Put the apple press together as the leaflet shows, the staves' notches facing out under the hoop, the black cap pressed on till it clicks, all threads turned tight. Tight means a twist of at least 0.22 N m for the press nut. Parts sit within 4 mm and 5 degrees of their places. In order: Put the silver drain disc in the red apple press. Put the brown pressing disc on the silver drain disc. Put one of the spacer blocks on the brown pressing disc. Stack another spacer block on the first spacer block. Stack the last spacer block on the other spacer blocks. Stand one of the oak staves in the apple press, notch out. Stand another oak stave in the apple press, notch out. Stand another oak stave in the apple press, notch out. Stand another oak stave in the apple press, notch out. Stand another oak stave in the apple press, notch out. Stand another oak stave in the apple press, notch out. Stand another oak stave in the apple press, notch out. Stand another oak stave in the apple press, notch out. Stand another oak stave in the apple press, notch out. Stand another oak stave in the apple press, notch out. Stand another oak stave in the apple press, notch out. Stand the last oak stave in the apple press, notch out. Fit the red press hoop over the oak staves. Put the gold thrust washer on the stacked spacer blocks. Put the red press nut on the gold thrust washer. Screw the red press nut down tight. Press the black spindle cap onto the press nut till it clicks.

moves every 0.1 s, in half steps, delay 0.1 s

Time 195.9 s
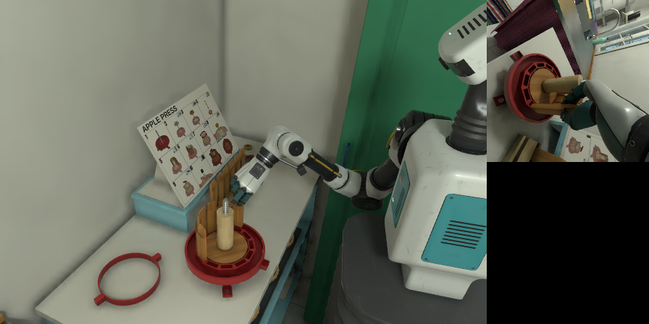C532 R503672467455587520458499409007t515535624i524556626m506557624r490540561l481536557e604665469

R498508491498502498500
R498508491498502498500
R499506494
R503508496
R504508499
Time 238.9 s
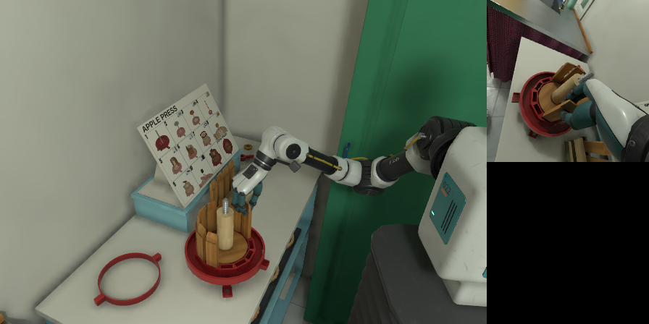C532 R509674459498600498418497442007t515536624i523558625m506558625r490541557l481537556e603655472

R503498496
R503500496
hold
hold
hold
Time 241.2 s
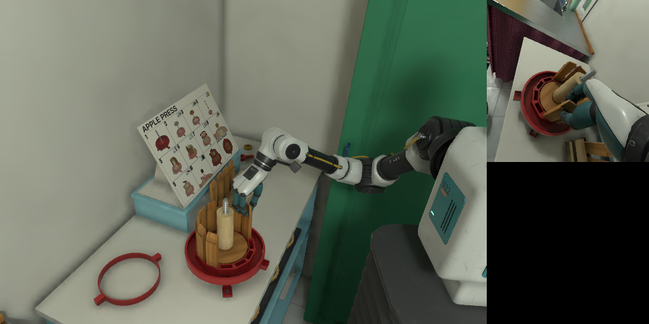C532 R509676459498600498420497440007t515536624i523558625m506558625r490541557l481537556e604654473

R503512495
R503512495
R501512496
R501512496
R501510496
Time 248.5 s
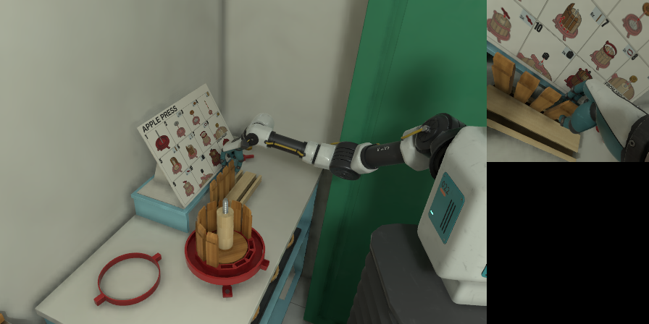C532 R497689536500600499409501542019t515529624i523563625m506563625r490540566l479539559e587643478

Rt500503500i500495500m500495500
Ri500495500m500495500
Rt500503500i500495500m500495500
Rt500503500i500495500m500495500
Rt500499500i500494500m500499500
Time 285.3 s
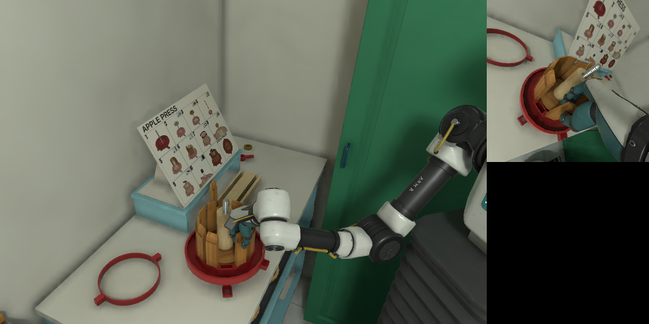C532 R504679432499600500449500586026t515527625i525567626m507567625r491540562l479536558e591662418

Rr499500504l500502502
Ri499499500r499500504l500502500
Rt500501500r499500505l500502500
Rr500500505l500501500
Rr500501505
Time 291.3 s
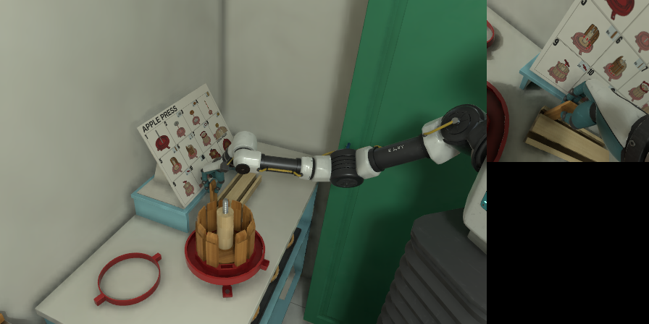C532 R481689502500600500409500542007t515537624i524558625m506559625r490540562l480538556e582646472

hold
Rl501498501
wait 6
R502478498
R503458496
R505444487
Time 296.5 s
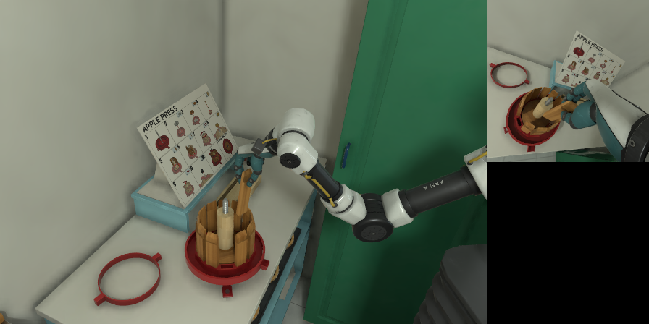C532 R505638439491599495431497573007t515537624i524558625m507559625r490540562l480536557e582647415

R452530391493524493500
R461566419498542491500
R470596457502556490500
R483616493506564491500
R491610513506562491500
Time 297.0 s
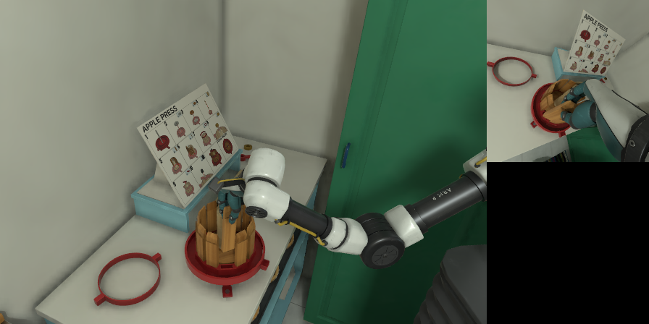C532 R496655423497600496463502593007t515537624i524558625m507559625r490540562l480536557e578643396

R498592518505550493500
R497566514505536495500
R501542506502520498500
R502524500500510500500
R504512499
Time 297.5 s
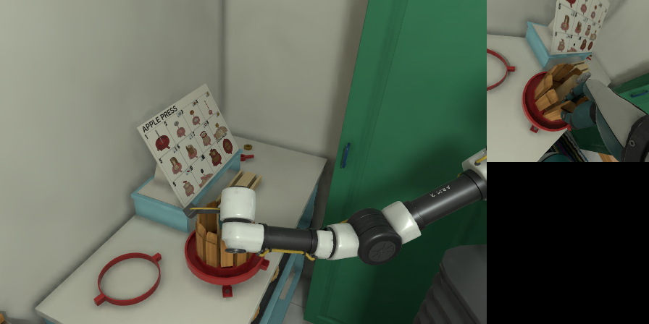C532 R495670426500600500490500600007t515537624i524558625m507559625r490540562l480536557e576640396

hold
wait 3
R502502500502500500500
R501506504502502500500
R501508506
R499508506500504500500
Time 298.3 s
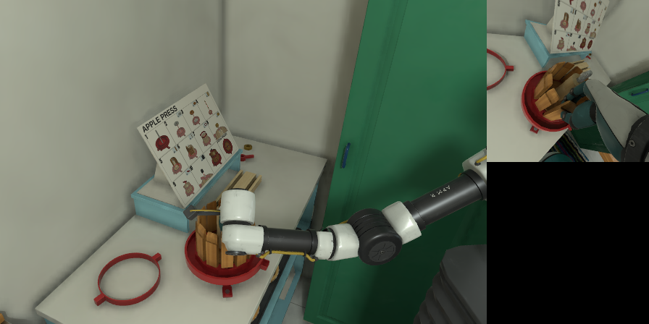C532 R495672427500600500492500600007t515537624i524558625m507559625r490540562l480536557e576640397

R501508504
R502510502502502500500
R502510500
R502510498
R502510498
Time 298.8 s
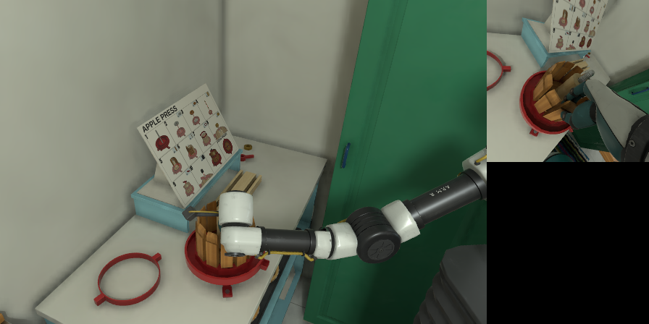C532 R495674428500600501494499600007t515537624i524558625m507559625r490540562l480536557e576640397

R502512498
R502512498
R502512498
R502512498
R500512498
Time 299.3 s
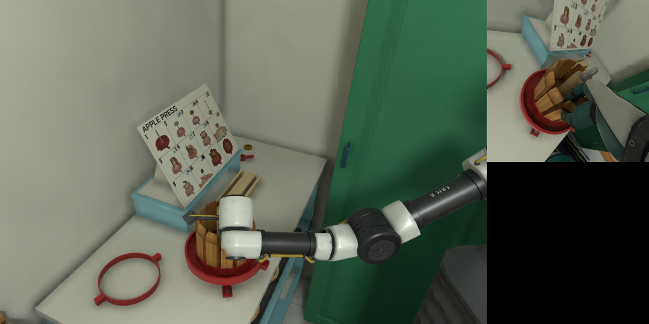C532 R495677428500600501493499600007t515537624i524558625m507559625r490540562l480536557e576640397

R500510498
R502510498
R503508496
hold
Ri498491496
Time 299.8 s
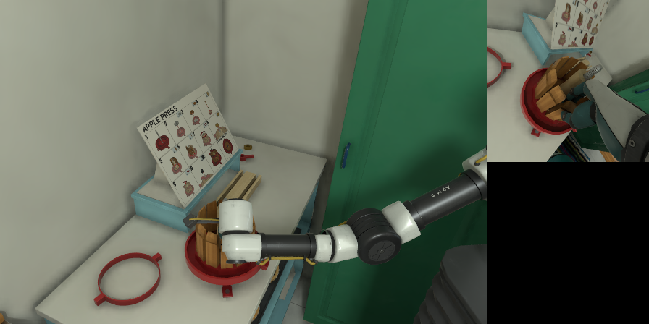C532 R495679428500600501494499600007t515537624i524558625m507559625r490540561l480536557e576640397

hold
hold
Rt501511497i499495499m500495498l500500501
Rt500499500i500499500m500499500l500500501
Rt500497500i500501500m500502500l501500500
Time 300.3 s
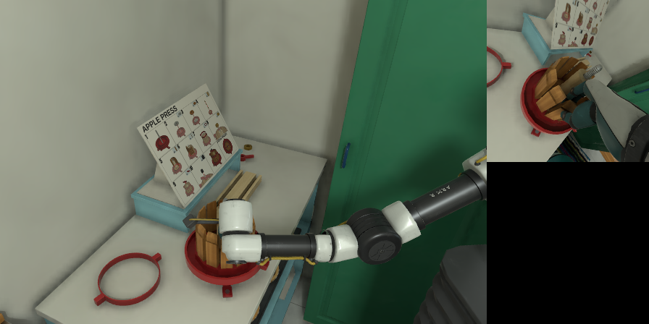C532 R495679428500600501494499600008t515537624i523559626m507559625r490540561l480536557e576640397

Rt500496500i500504500m500504500l501500500
Rt500492500i500509500m500509500r500500501l500501500
Rt500492500m500507500r500500503
Rt500494500i500504500m500504500
Rr500500504l500501500
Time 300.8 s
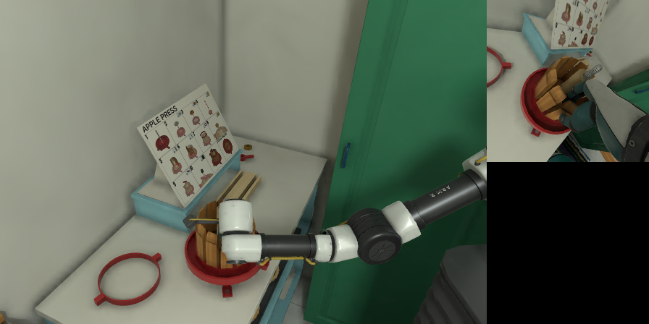C532 R495679428500600501494499600025t515527624i523567626m507567625r490540562l479536558e576640397

R502504498r500500504l500501500
Rr500500505l500501500
Rl500501501
hold
Rl500501501
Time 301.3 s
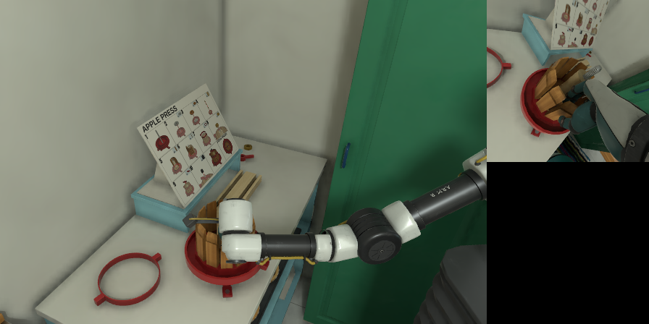C532 R495679428500600502493498600026t515526624i523567626m507568625r490540567l479538558e576640397

hold
R503496496r500501501l500501501
R503476496
R502452498
R500428498r500500498
R502420498
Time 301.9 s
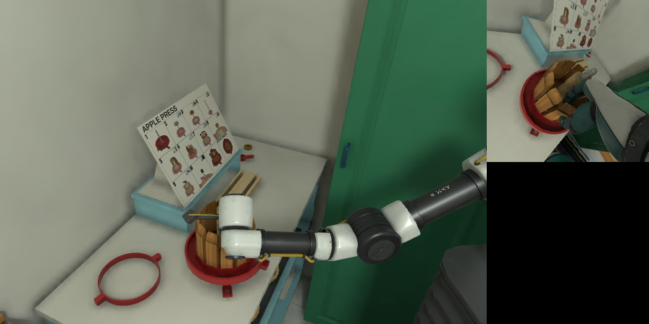C532 R495674428500600501493499600026t515526624i523567626m507568625r490541568l479539560e576640397

R502416498
R502428498
R502442498
R502466498
hold
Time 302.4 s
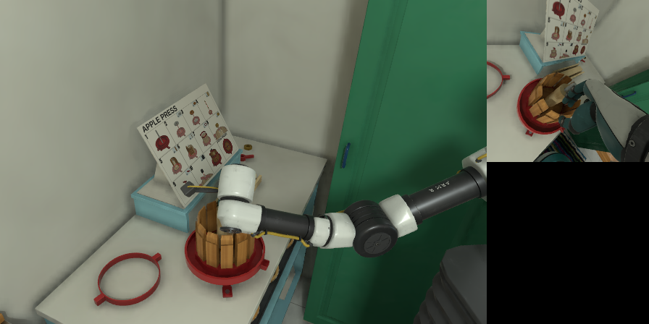C532 R495655428500600501493499600026t515526624i523567626m507568625r490541566l479539560e572634397

hold
R503500496
hold
Ri500501500
Rt500493502i501510501m500504501r500500501
Rt499473501i501531498m499519501r499501515l500499505
Rt499454493i499549489m499538496r497523541l499507529
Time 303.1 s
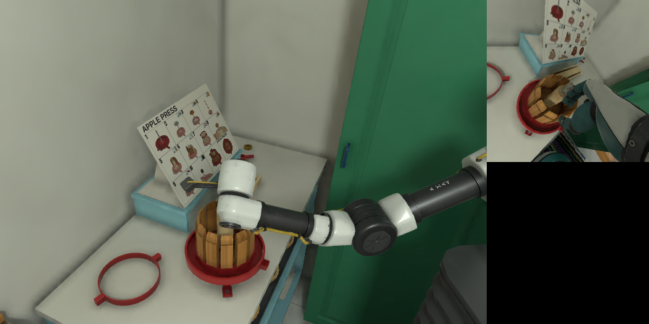C532 R495654428500600501493499600029t515525625i524569626m507568625r490541566l479539560e572633397

Rt501448482i497545485m498551486r496564545l495540545
Rt500462481i497533483m498544482r497587521l489578525
Rt500481487r500568498l490578495
Rt500493494l496544483
Rt501498497r501510494l501513489
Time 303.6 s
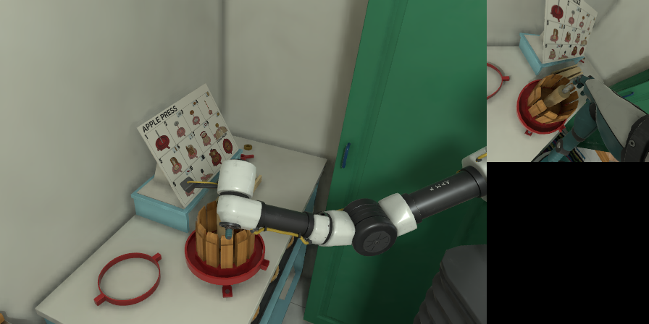C532 R495654428500600501493499600096t514466609i521627609m504627610r486621610l469608599e572633397

R500500500500498500500t501504503i500495505m500494505r500495505l504496505
R498498510500490500500t500512509i500489510m500488510r500488509l503492508
R494496519498480500500i500488510r500488510l502492508
R494498529498468500500t500510507i500488508m500489508r500492506l500496503
R493504533496460499500t500506504m500495504r500495503l500497502
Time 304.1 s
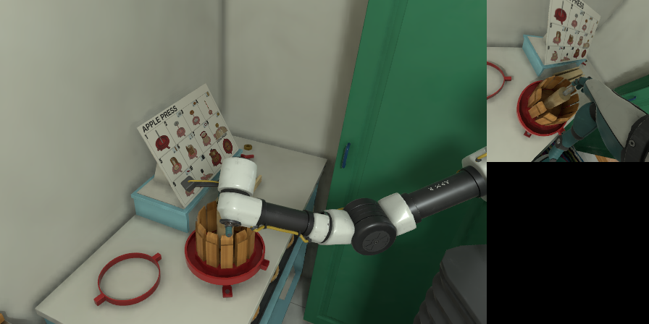C532 R494653430501600500484500599096t515474615i521618617m504619617r487619615l472613596e573635400

R497520536498456500500m500496503r500496502
R499532535498460500500t500502502i499500500m499500500
R503536527498468500500t500498498i500496502m500497501
R502528519498478502500t500495497i500500501m500499501
R502516511t500501500i500501500m500499500
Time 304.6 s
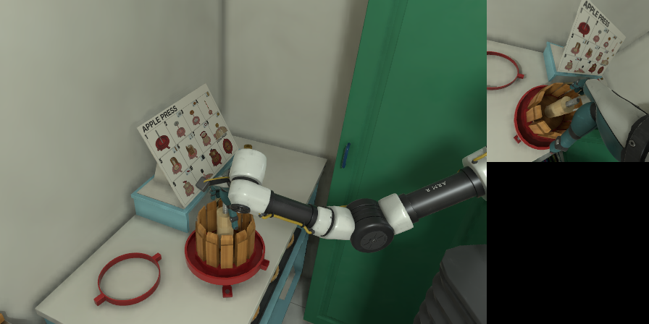C532 R493659439502600498453502588096t515478618i521612620m504614621r487614617l472611597e577642408

Rt500509503i500497500m500498500
R502500498500500500500t500503501i500500499m499500500
Rt500502501i500498501m500499501
Rt500507502i500495502m500497501
Rt500518505i500489504m500494502 B502500501
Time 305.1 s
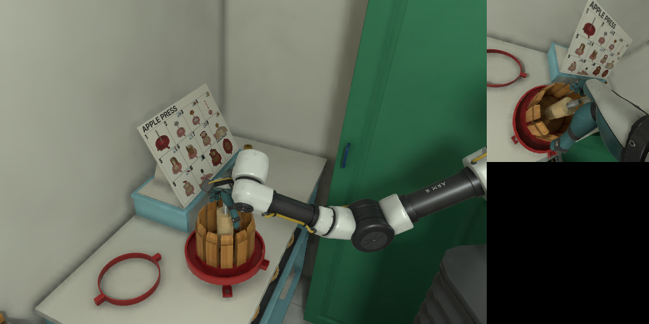C532 R493660440501600498451502587096t515482619i521611621m504612622r487614617l472611597e578643409

Rt500498500i500503499m500502500 B507499503
Rt500492498m500504499 B515497507
B523496511
Rt500495498 B531495515
B537494518
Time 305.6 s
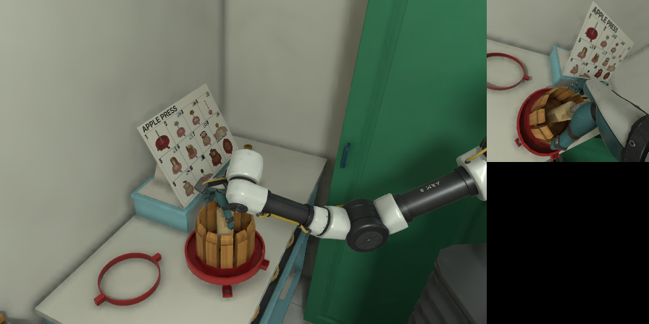C532 R485660437501600498449502586096t515482620i521612621m504613621r487614617l472611597e568643407

B542493520
B544493522
B546492523
B546492522
B545491521
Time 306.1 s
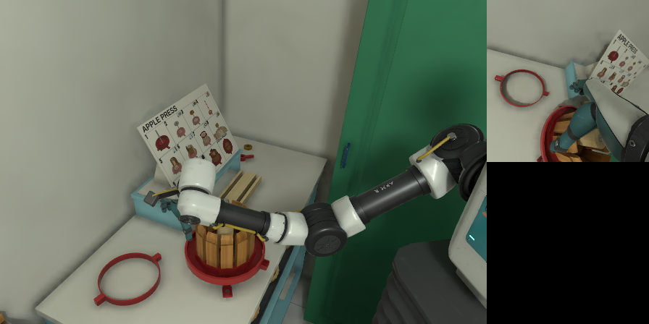C532 R455662427502600498443503582096t515481619i521613620m504614621r487614617l472611597e542643400

B541492520
B537494519
B532495516
B525496512
B518496508
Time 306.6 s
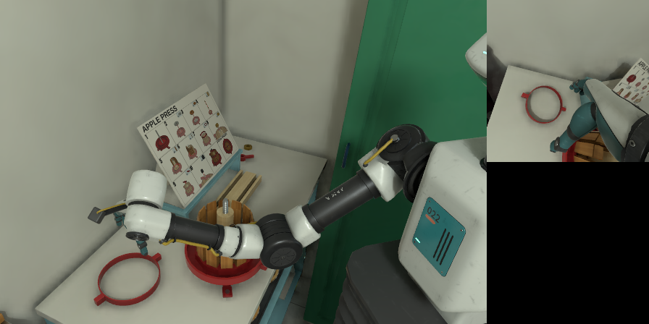C532 R434660413502600498437502578096t515481619i521613620m504614621r487614617l472611597e523645395

B510498505
hold
hold
hold
hold
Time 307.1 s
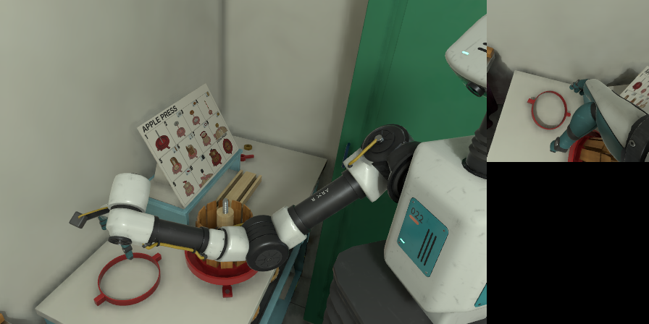C532 R429660412502600498436502577096t515481619i521613620m504614621r487614617l472611597e520645394

hold
hold
hold
hold
hold
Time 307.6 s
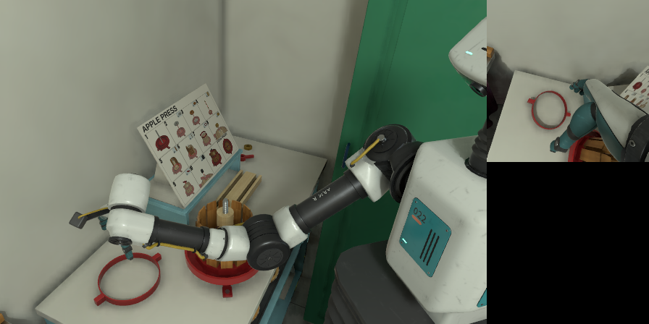C532 R429661412502600498436503577096t515481619i521613620m504614621r487614617l472611597e520644394

R505522507500494500500
R499550516500486500500
R495586527498478498500
R491606533498470498500
R492622539498466500500
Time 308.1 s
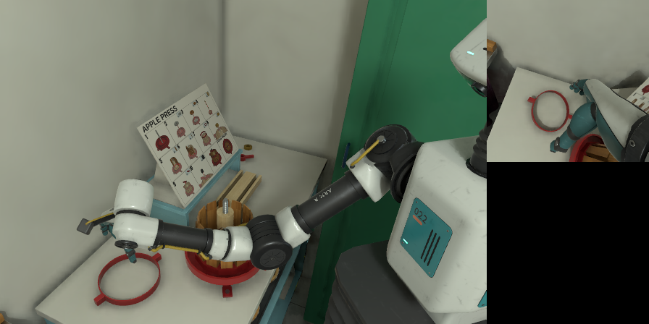C532 R428672416503600498429504570096t515481619i521613620m504614621r487614617l472611597e523649400

R494626542498464500500
R494622540498466500500
R495610536500468500500
R499584526500476502500
R503558517500484502500
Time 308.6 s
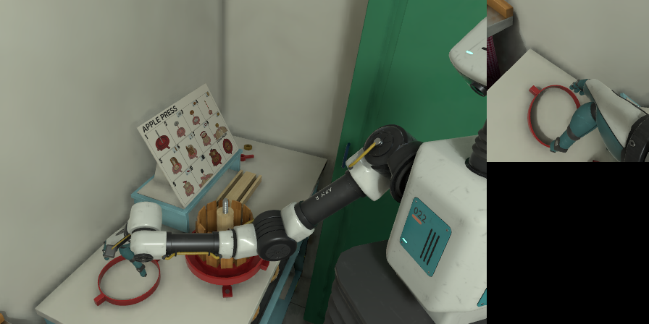C532 R424701425506600498412506546096t515481619i521613620m504614621r487614617l472611597e527653410

R505528507500492502500
hold
hold
hold
hold
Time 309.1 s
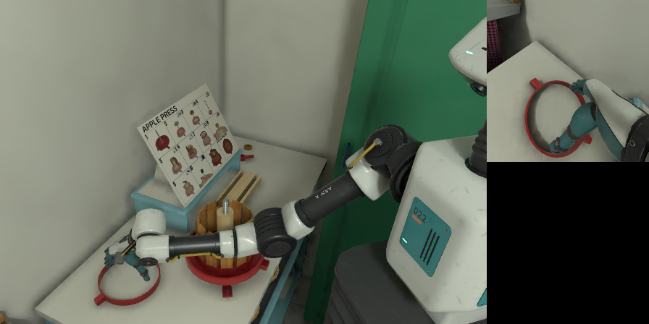C532 R424707427505600497409506542096t515481619i521613620m504614621r487614617l472611597e527653411

R502516498
R500532498500498500500
R505540497
R507532497
R509520498502500500500
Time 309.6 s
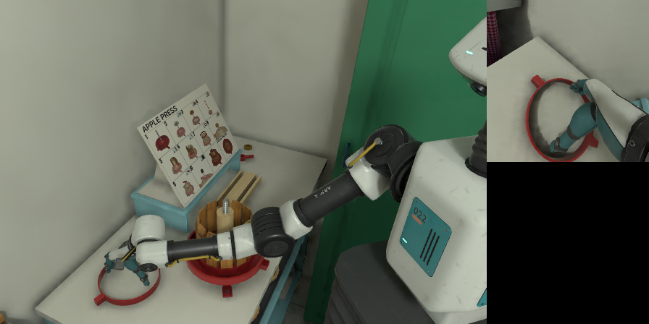C532 R423714427505600497409506541096t515481619i521613620m504614621r487614617l472611597e525652409

hold
hold
hold
R511498498500500500500t500493497i500512492m500511492r500512492l499510492
R510502500t502485490i500514489m500517487r500516488l498512489
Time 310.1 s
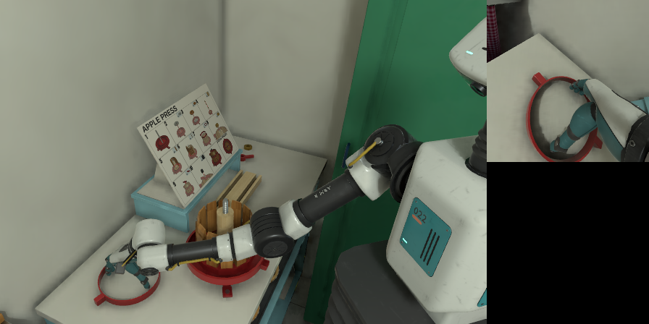C532 R423715427505600498409506541096t515479619i521615619m504616620r487616616l472613596e525651409

R510504500t502484488i500515488l498510490
R508502500r500508493
R509500498t499487488m500507495r499508494l499504495
R509500496t499484486i500505496m500508495r499509493
Rt499482484i500505496m500508495r499510493
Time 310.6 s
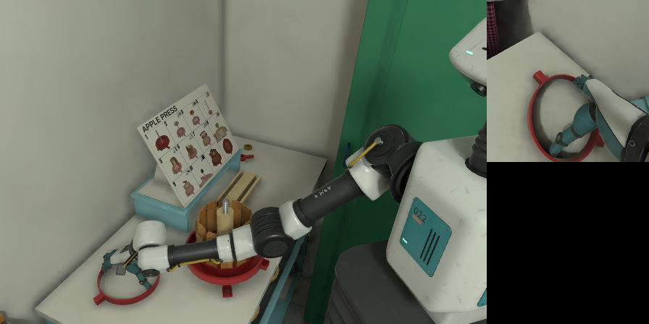C532 R424717428505600498409505542096t513477615i521626610m504626610r488625608l470624585e525651409

Rt501480482i500506495m500509495r499510493
Rt503477480i500506495m500509495r499511493
Rt504475478i500507495m500510494r499512492
R509496498t505473476i500508495r499512491
Rt506471474m500511494r499513491
Rt506469471i501509493m500512493r498514490
Rt507468468r498515489
Rt507467468i501510493m500513493
Rt507485490l492500499
Ri500510493m499513493
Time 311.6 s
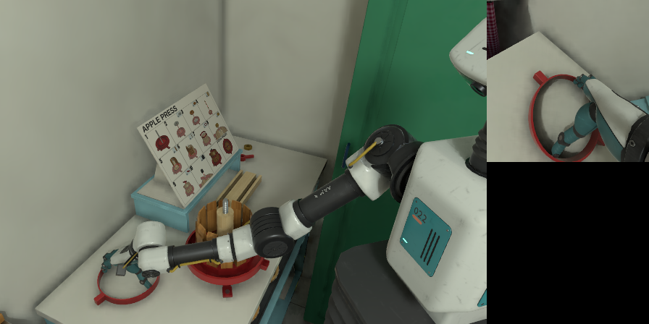C532 R424717428505600498409505542096t512477615i521627609m505627610r488626607l469624584e525651409

Rl493501498
Rt505482487i500506495m499510494r498512490
Rt503480485m499508495r498511492
Rt502479485i501504497m500507496r498510492
hold
hold
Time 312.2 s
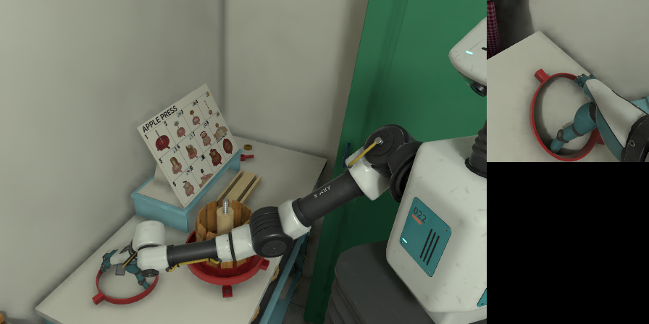C532 R423717427506600498409506542096t514481617i521630607m505631608r489630605l462624585e525651409

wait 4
R511494498
hold
hold
hold
R509472498
R508450500
R514430501500496502500
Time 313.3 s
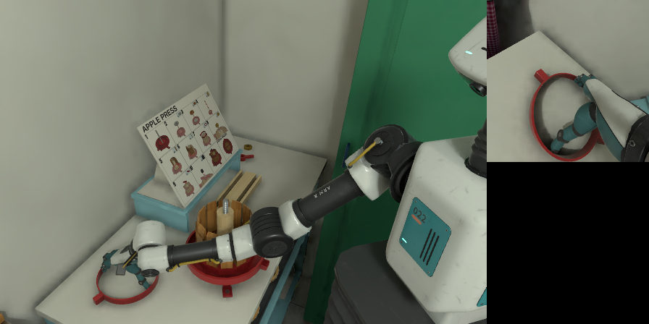C532 R424716427506600497409506542096t514481617i521630607m505631608r489630605l462624585e525652409

R526424501500492500500
R541414500500486500500
R549408501500484500500
R556402503500480500500
R562394504500478498500
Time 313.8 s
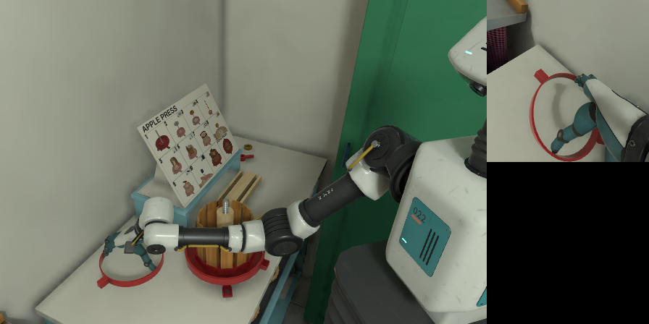C532 R430697428505600498406505535096t514481617i521630607m505631608r489630605l462624585e533658417

R567388503500476498500
R569382503500474498500
R571384502500474498500
R569384503498476498500
R565390503498478498500
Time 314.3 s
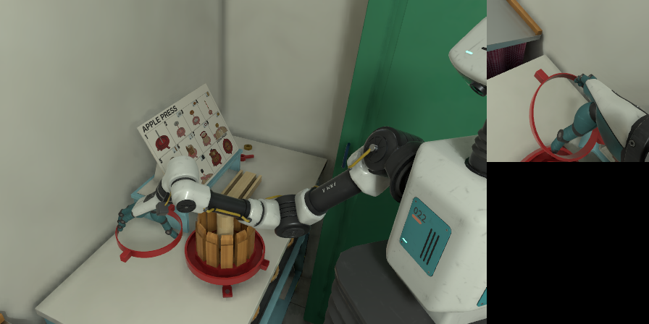C532 R446670430505600499401505515096t514481617i521630607m505631608r489630605l461624584e541657433

R561398502500478498500
R551416500500482498500
R537438499498486498500
R521464496
R511484496
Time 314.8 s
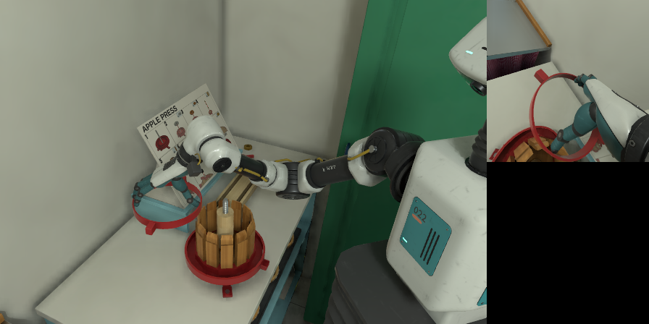C532 R460647432506600500400506498096t514481617i521630607m505631608r489630605l461624584e544642458

R503494495500500500500
hold
hold
hold
hold
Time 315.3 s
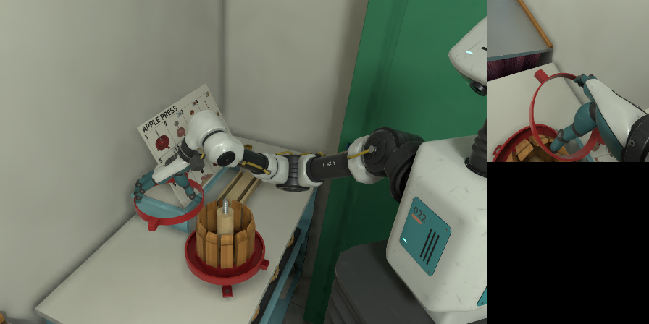C532 R460646432506600500400506498096t514481617i521630607m505631608r489630605l461624584e544642458

hold
R503500495
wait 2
R501498494
hold
B499501498
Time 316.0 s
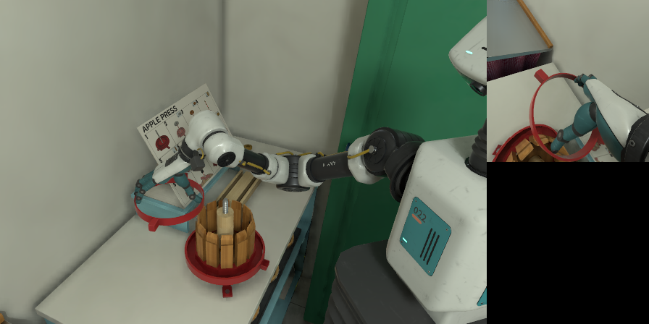C532 R460646431506600500400506498096t514481617i521630607m505631608r489630605l461624584e543642458

B491506487
B478514470
B467523454
B462526448
B465524451
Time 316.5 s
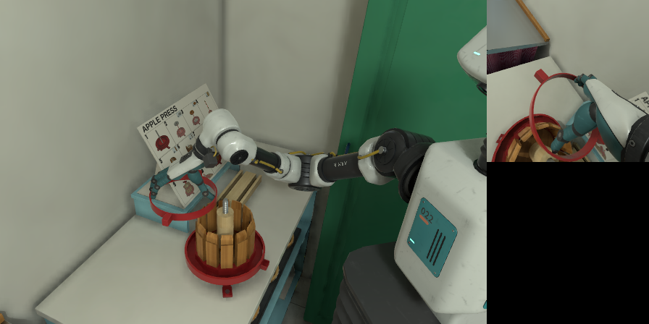C532 R477647440507600499400507507096t514481617i521630607m505631608r489630605l461624584e569641460

B475516466
hold
hold
hold
hold
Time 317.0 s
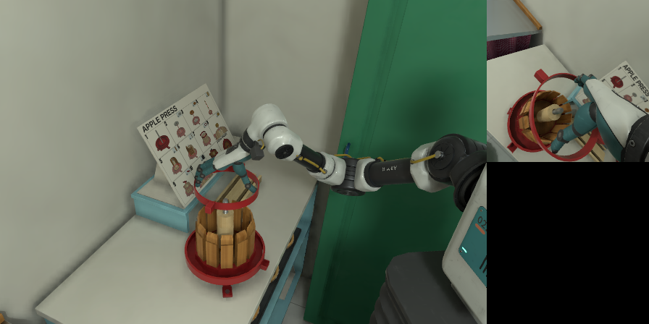C532 R493647446506600498401507515096t514481617i521630607m505631608r489630605l461624584e580643457

hold
hold
hold
hold
hold
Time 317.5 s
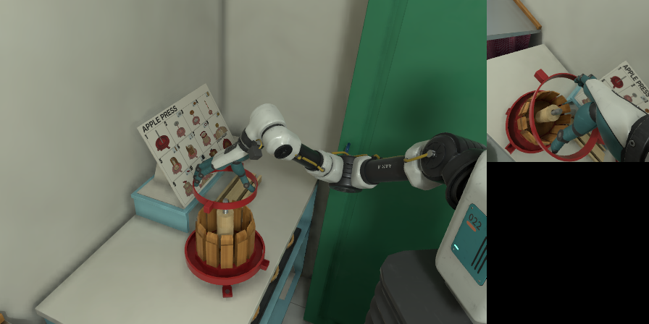C532 R495646446506600499401506515096t514481617i521630607m505631608r489630605l461624584e580642458

hold
R505518495
R512540490
R510562490502500500500
R506570491
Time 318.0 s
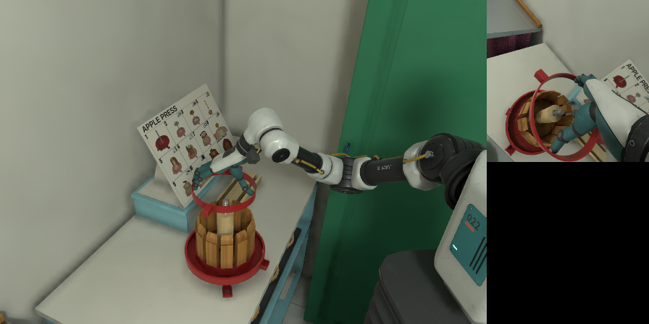C532 R495652446506600499401506515096t514481617i521630607m505631608r489630605l461624584e584645457

R501570494
R501558494
R501542496
R503528495
R503512496
